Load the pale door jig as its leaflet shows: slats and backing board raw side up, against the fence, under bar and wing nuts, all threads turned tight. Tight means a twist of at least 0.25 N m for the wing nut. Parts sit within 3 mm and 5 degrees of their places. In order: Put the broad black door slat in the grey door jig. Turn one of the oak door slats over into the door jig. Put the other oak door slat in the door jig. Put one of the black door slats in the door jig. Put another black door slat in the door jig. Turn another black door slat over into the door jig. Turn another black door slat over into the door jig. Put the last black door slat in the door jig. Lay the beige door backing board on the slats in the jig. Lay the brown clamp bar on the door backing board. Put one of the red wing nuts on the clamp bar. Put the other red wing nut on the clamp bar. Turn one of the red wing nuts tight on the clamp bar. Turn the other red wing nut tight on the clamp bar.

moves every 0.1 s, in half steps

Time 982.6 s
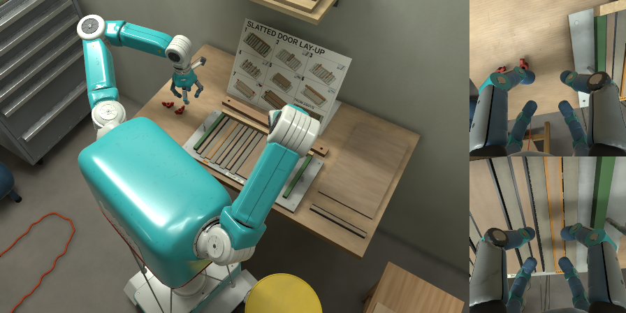C557 R531779431500600500505500400045t500471623i529500623m500529623r471500623e532672380 L454767495500600500600500497044t500529623i529500623m500471623r471500623e384711515

R576464417500570500500e562488400 Le501492498
R582476409500576500500e566500396
R583486407500578500500e562512394
R582500409498578499500e559526397 L498498499
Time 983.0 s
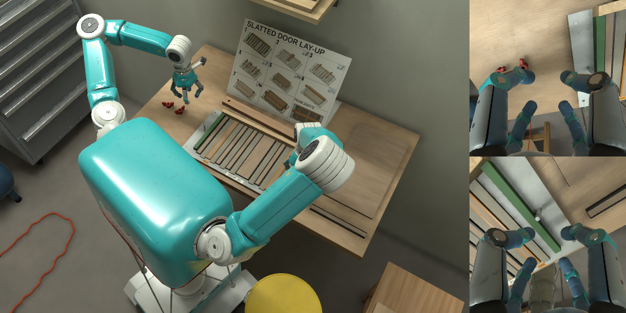C557 R549773412500600501452501412045t500471623i530500623m500529623r471500623e546672357 L454766495500600500600500497044t500529623i529500623m500471623r471500623e384710514

R585512408498580499500e558540394
R586518406498580499500e554550393
R582518409498578499500e545558393
R570522421498566499500e531556411
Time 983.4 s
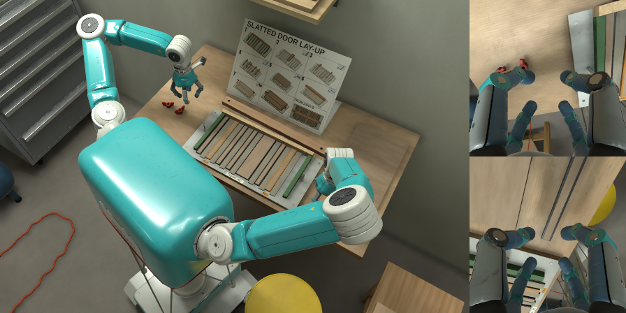C557 R568776393500600500411500455045t500471623i530500623m500529623r471500623e557682333 L454766495500600500600500497044t500529623i529500623m500471623r471500623e384710514

R554524438498552499500e521550435
R533522462498534499500e514534462
R514516482501516498500e509520484
R504508495
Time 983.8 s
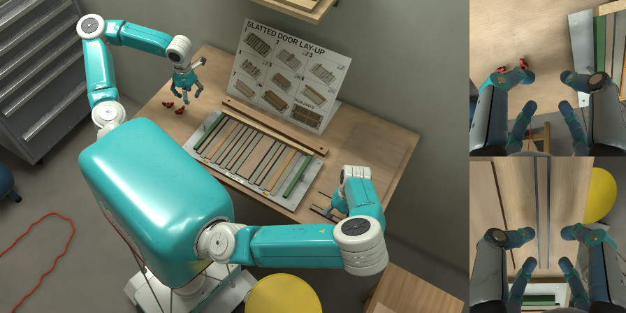C557 R576781384500600500402500481045t500471623i530500623m500529623r471500623e561691323 L454766495500600500600500497044t500529623i529500623m500471623r471500623e384710514

R501502498500500500500
R498498499
hold
hold
hold
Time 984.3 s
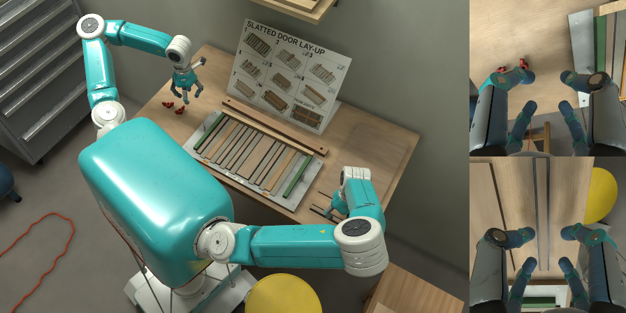C557 R576782383500600500402500481045t500471623i530500623m500529623r471500623e561691323 L454767495500600500600500497044t500529623i529500623m500471623r471500623e384710514

R499508502
R500520504e511516509
R503536508e518530508
R503546508e522540509
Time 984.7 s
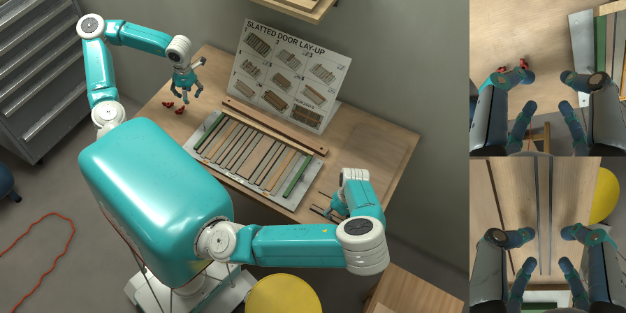C557 R576785384500600500402500481045t500471623i530500623m500529623r471500623e563694325 L454766495500600500600500497044t500529623i529500623m500471623r471500623e384710514

R502546505e520538509
R499538502e516534503
R498524499e511524500
R498514499e506516501
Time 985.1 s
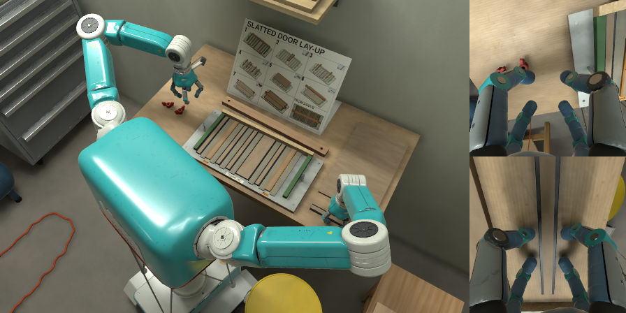C557 R577795385500600500402500481045t500471623i530500623m500529623r471500623e567701326 L454766495500600500600500497044t500529623i529500623m500471623r471500623e384710514

R500504500e503508499
Rr499500500
hold
Rm500501500
Rt500504500i496500500m500496500r503500500
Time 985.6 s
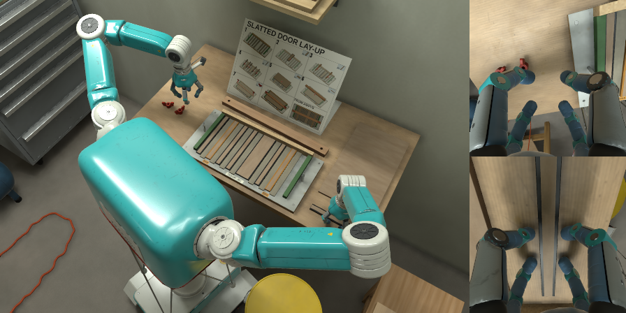C557 R577796386500600500402500481044t500471623i530500623m500529623r471500623e567702326 L454766495500600500600500497044t500529623i529500623m500471623r471500623e384710514

Rt500511500i489500500m500489500r510500500
Rt500505499i492500498m500491498r508500498
Rt500513495i480500492m500479492r520500492
Rt500519489i472500484m500471484r528500484
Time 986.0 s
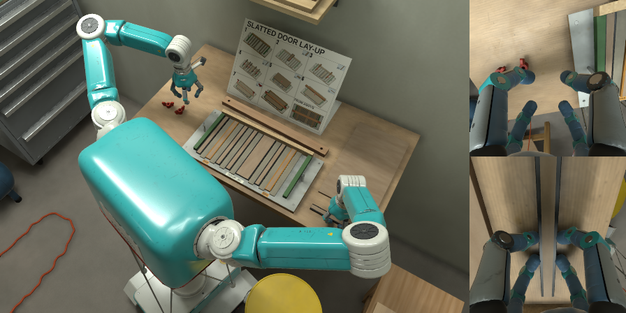C557 R577796386500600500402500481029t500478622i522500622m500522622r479500622e567702326 L454767495500600500600500497044t500529623i529500623m500471623r471500623e384710514

Rt500521489i472500484m500472484r528500484
R498496499
R498484499t500519490e499502491
R497468501500498500500t500518490e498504480
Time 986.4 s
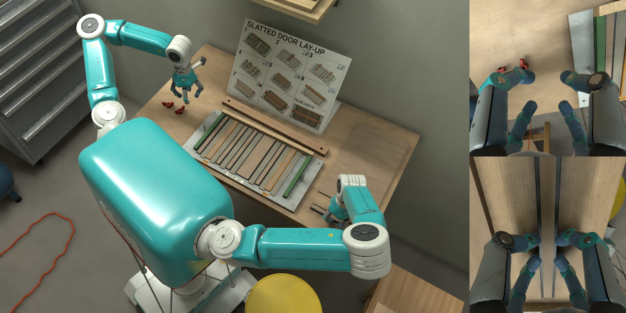C557 R577794386500600500402500481026t500480622i520500622m500520622r480500621e567702325 L454766495500600500600500497044t500529623i529500623m500471623r471500623e384710514

R495444502500494500500
R490428509498488499500
R473434528492470499500
R457448545486450498500
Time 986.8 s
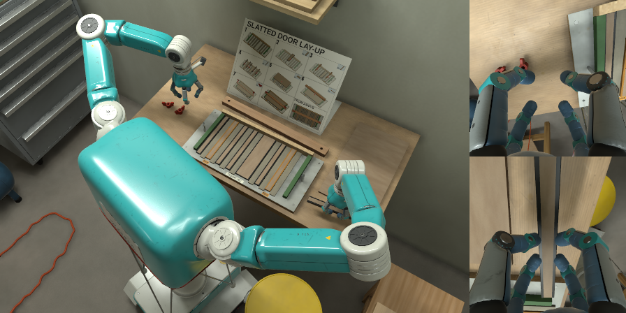C557 R573781389501600496407500464026t500480621i520500622m500520622r480500621e565699324 L454766495500600500600500497044t500529623i529500623m500471623r471500623e384710514

R444462561482432497500
R436472568480422496500e497472599
R432476569480418496500e490476605
R432476569480418496500e482480603
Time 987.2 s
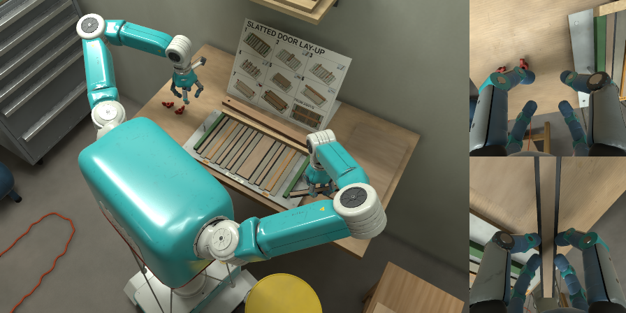C557 R559776404511598485442493419026t500480621i520500622m500520622r480500621e565694344 L454767495500600500600500497044t500529623i529500623m500471623r471500623e384710514

R432482569479420498500e476484603
R431488571479420498500i474499485r526499485e471490603
R434504568482422497500i474499485r526499485e469500600
R440522559484430497500i474498485r526498485
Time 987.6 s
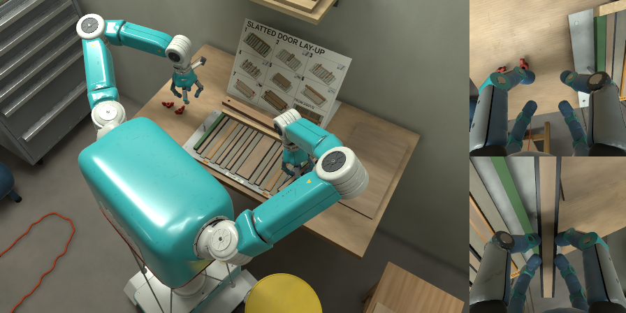C557 R545776418524595480497480402026t500480621i520500622m500520622r480500621e558692366 L454766495500600500600500497044t500529623i529500623m500471623r471500623e384710514

R457538540488450497500i474498485r526498485
R475546522494470499500i474498485r526498485
R490542509498486499500i474498485r526498485
R497528503i474498485r526498485
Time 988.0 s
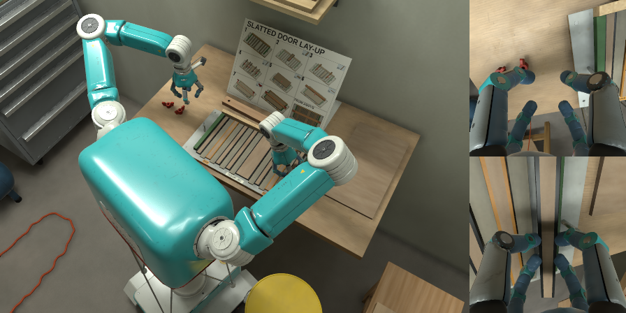C557 R540785423529594481517476405026t500480621i520500622m500520622r480500621e555697378 L454767495500600500600500497044t500529623i529500623m500471623r471500623e384710514

R498512499i474498485r526498485
Ri474498485r526498485
Ri474498485r526498485
Ri474498485r526498485
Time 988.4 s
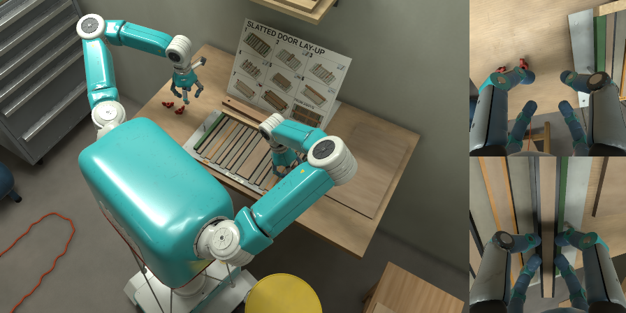C557 R540786423529594481517476404026t500480621i520500622m500520622r480500621e556698379 L454766495500600500600500497044t500529623i529500623m500471623r471500623e384710514

R500498500i474498485r526498485
R501502503i474498485r526498485
R502508505i474497485r526497485
R503512508i474497485r526497485
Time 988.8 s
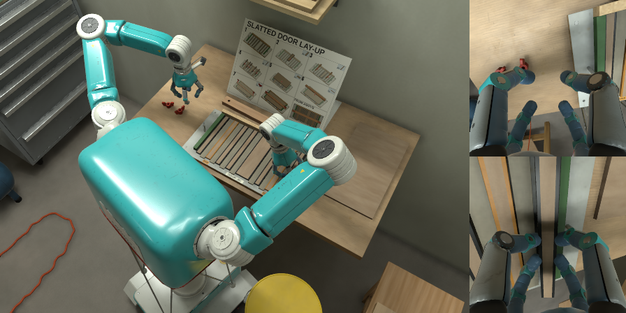C557 R541788424529594481517476404026t500480621i520500622m500520622r480500621e556699379 L454766495500600500600500497044t500529623i529500623m500471623r471500623e384710514

R505514509i474497485r526497485
R505512509i474497485r526497485
R503506508i474497485r526497485
R502502505i474497485r526497485
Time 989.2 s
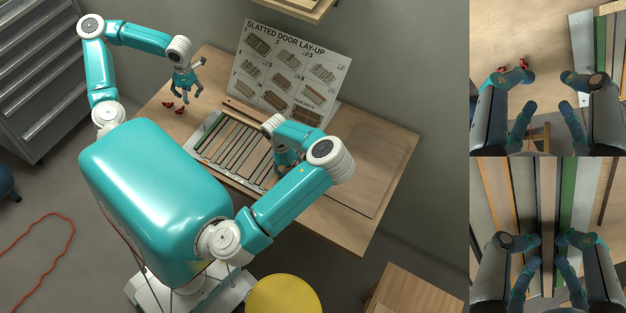C557 R542790426529594481516476404026t500481621i520500622m500520622r480500621e556701381 L454766495500600500600500497044t500529623i529500623m500471623r471500623e384710514

R503502503i474497484r526497484
Ri474497484r526497484
R503500503i473497484r526497485
Ri473497484r526497485
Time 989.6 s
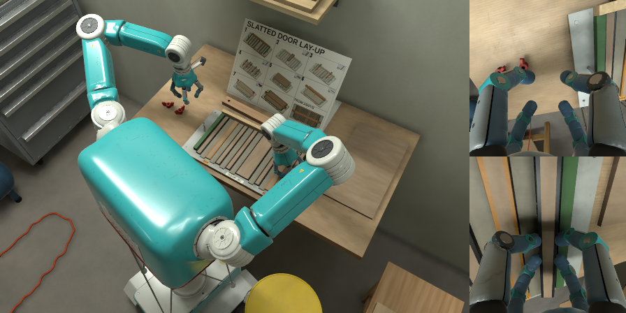C557 R542790426529594481516476404026t500481621i520500621m500520622r480500621e556702381 L454766495500600500600500497044t500529623i529500623m500471623r471500623e384710514

Ri473497484r526497485
Rt500513493i479498489m500479489r521498489
Rt500505498i492499497m500492497r507499497
Rt500499500i501500500m500501500r499500500
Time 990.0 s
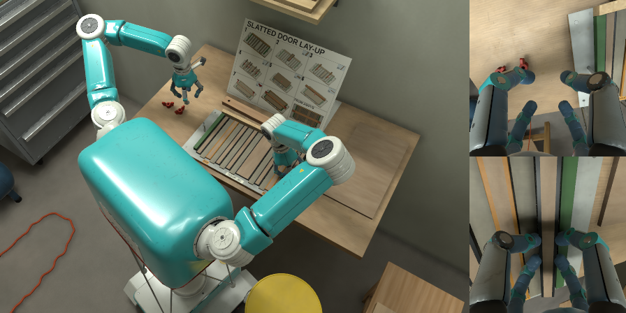C557 R542790426529594481516476404027t500480621i521500622m500521622r479500621e556702381 L454766494500600500600500497044t500529623i529500623m500471623r471500623e384710514

Rt500498500i502500500m500502500r498500500
R502500501t500497500i503500500m500502500r497500500
R502498501t500496500i503500500m500503500r496500500
R503496499t500496501i503500500
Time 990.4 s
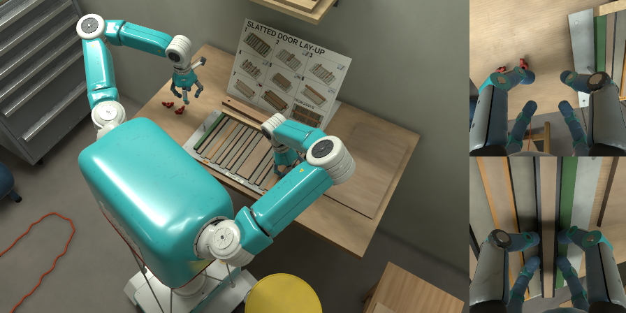C557 R542790426529594481516476404032t500478621i524500622m500524622r477500621e556702381 L454767495500600500600500497044t500529623i529500623m500471623r471500623e384710514

R506494496t500496501m500502500r497500501
R509494495
R509492495r499500500
R505484498t500501500m500501500
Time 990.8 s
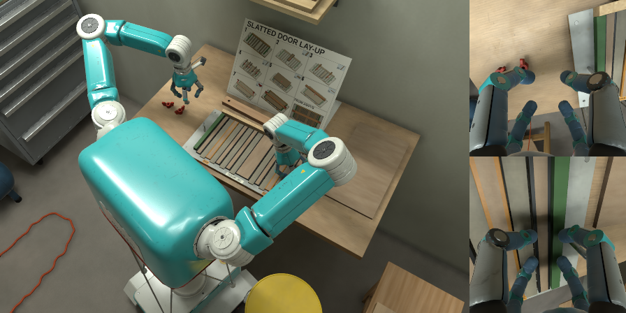C557 R544789425529594481516476404038t500474622i526500622m500526622r473500622e556701380 L454767495500600500600500497044t500529623i529500623m500471623r471500623e384710514

R503464499499500502500t500501500
R503444503501500503500t500498501i502500501m500502501r499500501
R525434502504500506500t500497501i503500501m500502501r498500501
R556436500507500509500t500496501m500502501r497500501
